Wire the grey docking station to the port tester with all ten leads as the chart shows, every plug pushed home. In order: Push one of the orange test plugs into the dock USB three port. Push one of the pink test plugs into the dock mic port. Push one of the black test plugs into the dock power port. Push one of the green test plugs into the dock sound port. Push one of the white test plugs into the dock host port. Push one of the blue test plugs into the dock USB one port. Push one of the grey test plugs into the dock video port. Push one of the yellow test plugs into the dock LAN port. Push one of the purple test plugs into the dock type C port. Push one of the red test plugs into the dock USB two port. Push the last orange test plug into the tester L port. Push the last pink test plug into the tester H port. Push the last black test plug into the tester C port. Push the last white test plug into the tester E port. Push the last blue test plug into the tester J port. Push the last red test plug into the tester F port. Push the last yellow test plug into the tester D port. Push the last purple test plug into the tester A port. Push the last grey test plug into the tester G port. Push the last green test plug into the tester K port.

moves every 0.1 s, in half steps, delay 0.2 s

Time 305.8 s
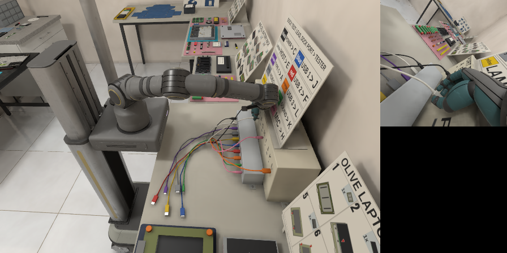C542 R568660439506600501506498600014t518527604i521554605m507553605e491594402

R477454501500506500500t496497500
R459442503500520500500t496498501
R442448499500534500500t497498501m499501500
R429464479500544500500
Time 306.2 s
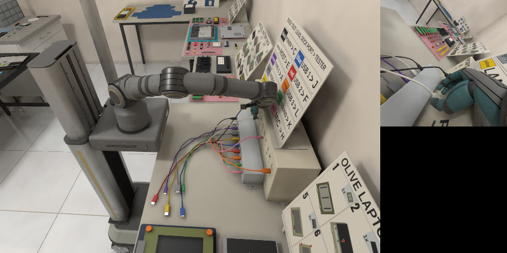C542 R566657439506600501508498600020t516523604i521556605m506556605e489591401

R421480455501546502500i499500500
R417496425501544502500
R415504405501542502500
R414510391501542502500
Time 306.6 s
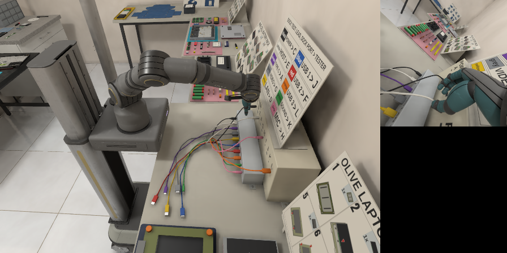C542 R555649436507600500530498595023t513521605i520557605m505557605e475576398

R416512387501542502500
R416512387499542503500
R416510387499542503500
R416510387499542503500
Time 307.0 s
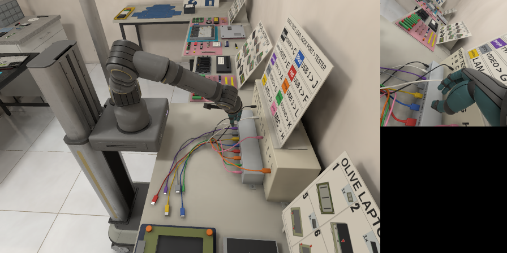C542 R539651416506600499556498583023t513521605i520557605m505557605e453567394

R414512389499542503500
R416512387498540501500
R416512387498542501500
R418514391498542501500
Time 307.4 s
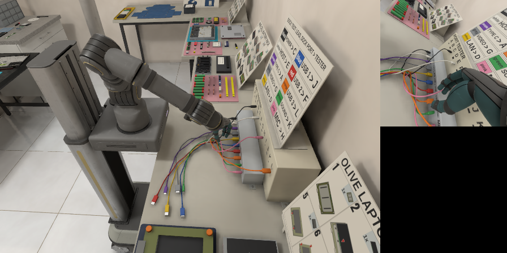C542 R526653399505600497573498569023t513521605i520557605m505557605e442564395

R420516394501544502500
R429522403501546502500
R435530409499546503500
R437546412499542503500
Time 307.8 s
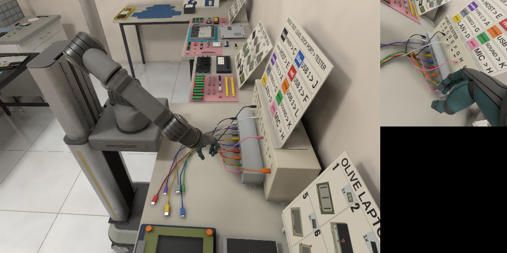C542 R510655378504600496589499545023t513521605i520557605m505557605e430563397

R434564412498538501500
R435582413498536501500
R442592421498536501500
R455590436498534501500
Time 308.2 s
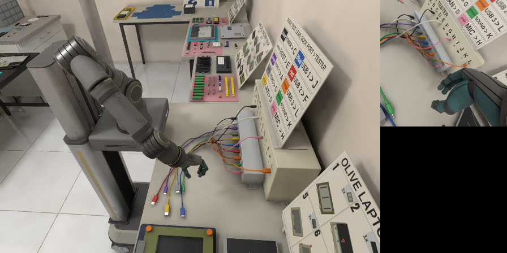C542 R500662365502600495597499524023t513521605i520557605m505557605e426566395

R465576453500528500500
R480548472498518501500
R491524487
hold
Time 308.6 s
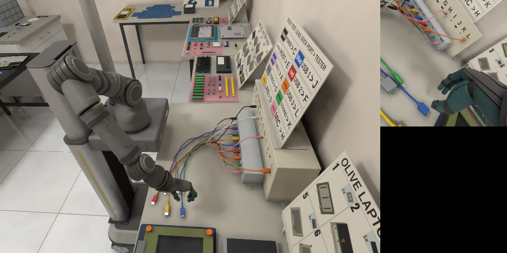C542 R491677353501600495600499504023t513521605i520557605m505557605e421575386

hold
hold
R502520503501492502500
R502544503503486501500
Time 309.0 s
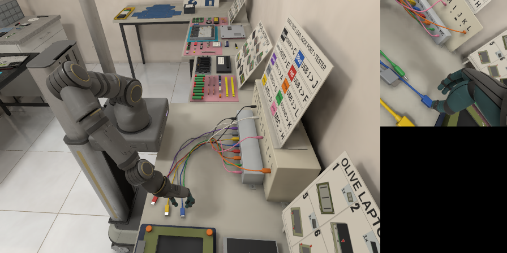C542 R489680351500600494600500500023t513521605i520557605m505557605e421577385

R502560503
R501560502
R501540502
R501520502
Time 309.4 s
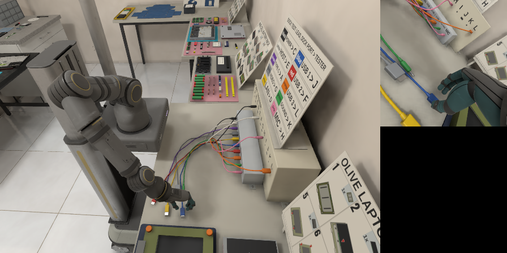C542 R489689351500600496600500507023t513521605i520557605m505557605e421584380

hold
Rt500504500i500498500m500497500
Rt500506500i500496500m500495500
Ri500496500m500495500
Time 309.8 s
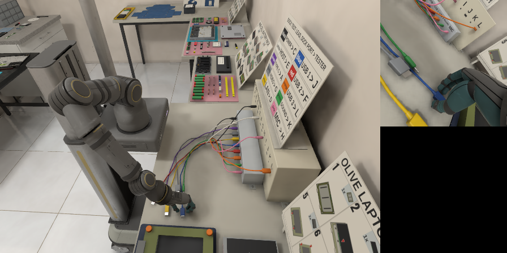C542 R489691351500600496600500507023t513521605i520557605m505557605e421586379

Rt500507499i500496500m500495500
Rt500506499i500495500m500495500
Rt500501500m500499500
Rt500505499i500499500m500498499
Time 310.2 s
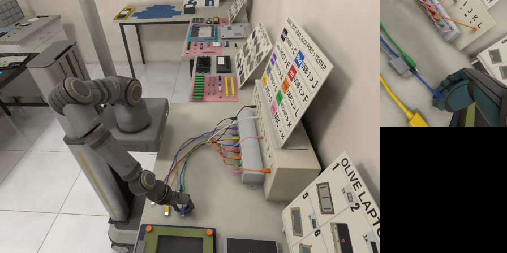C542 R489691351500600496600500507014t513526605i520552605m505552606e421586379

Rt501513496i499496498m500495497
Rt502520493i499493497m499492496
Rt502520492i499492497m499491496
Rt502520493i499491497
hold
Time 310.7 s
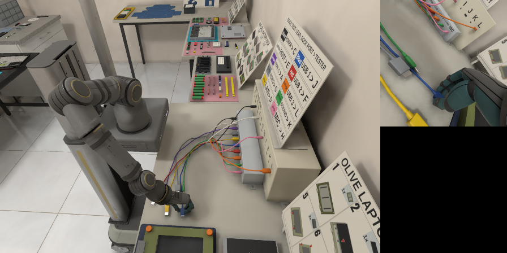C542 R489691351500600496600500507011t513527605i520551605m506551605e421586379

hold
R502476499
R503448501
R508426505
